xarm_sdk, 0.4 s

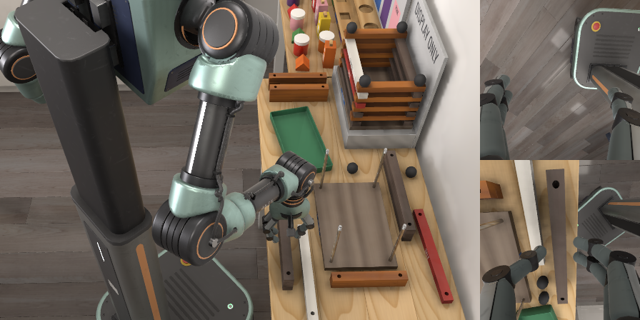R 172 -297 894, 0 0 -100, -77 64 0, 36, tips 0 -27 146, 12 26 147, -12 26 147. L -2 300 707, 0 0 -100, 0 -100 0, 126, tips 0 75 145, 12 -74 147, -12 -74 147. Base. Camera -398 -762 2044, 43 47 -77, 75 -66 1
right.set_servo_cartesian([172.4, -297.0, 893.7, 180.0, -0.1, -129.8])
right.set_gripper_position(241)
right.move_thumb(0.0, -27.2, 145.6)
right.move_index(11.5, 25.7, 146.8)
right.move_middle(-11.5, 25.7, 146.8)
left.set_servo_cartesian([-1.5, 300.1, 706.6, -179.9, 0.0, 0.0])
left.set_gripper_position(850)
left.move_thumb(0.0, 75.1, 145.4)
left.move_index(11.5, -74.1, 146.5)
left.move_middle(-11.5, -74.1, 146.5)
base.move(0.0, 0.0, 0.0)

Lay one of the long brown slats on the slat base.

right.set_servo_cartesian([192.6, -275.4, 859.8, 180.0, -0.1, -129.8])
right.set_gripper_position(244)
right.move_thumb(0.0, -26.8, 145.4)
right.move_index(11.5, 26.1, 146.9)
right.move_middle(-11.5, 26.1, 146.9)
left.set_servo_cartesian([-1.2, 300.7, 706.3, -179.9, 0.1, 0.0])
base.move(-0.1, 0.3, 0.0)
